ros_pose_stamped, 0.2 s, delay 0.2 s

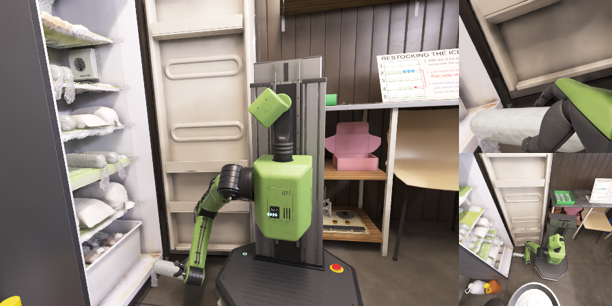R -39 -500 136, -13 -78 -61, -99 7 12, 42, tips 15 17 124, 21 74 125, 4 74 125, -12 72 122. Base. Camera 840 102 882, -92 -33 -19, -33 94 -5
pose: {position: {x: -0.0388, y: -0.4998, z: 0.1357}, orientation: {x: 0.632, y: -0.637, z: 0.258, w: 0.358}}
gripper: {position: 0.0420}
thumb: {thumb_x: 0.0150, thumb_y: 0.0173, thumb_z: 0.1245}
index: {index_x: 0.0206, index_y: 0.0744, index_z: 0.1254}
middle: {middle_x: 0.0040, middle_y: 0.0742, middle_z: 0.1254}
ring: {ring_x: -0.0122, ring_y: 0.0721, ring_z: 0.1217}
base: {forward: 0.0000, left: 0.0000, turn_left: 0.000}

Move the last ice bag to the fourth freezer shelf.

pose: {position: {x: -0.0386, y: -0.5002, z: 0.1816}, orientation: {x: 0.631, y: -0.638, z: 0.258, w: 0.358}}
gripper: {position: 0.0270}
thumb: {thumb_x: 0.0181, thumb_y: 0.0543, thumb_z: 0.1122}
index: {index_x: 0.0207, index_y: 0.0532, index_z: 0.1196}
middle: {middle_x: 0.0046, middle_y: 0.0614, middle_z: 0.1221}
ring: {ring_x: -0.0118, ring_y: 0.0672, ring_z: 0.1208}
